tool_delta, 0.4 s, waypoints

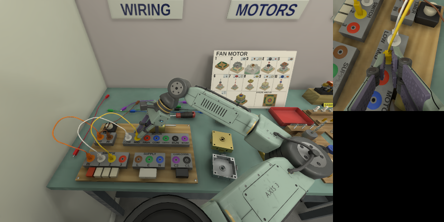R -106 441 334, -62 76 -19, -29 0 96, 10. Base. Camera 503, 0 69 73, 100 0 0

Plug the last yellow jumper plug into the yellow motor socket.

R500500500500501500515 B500500500
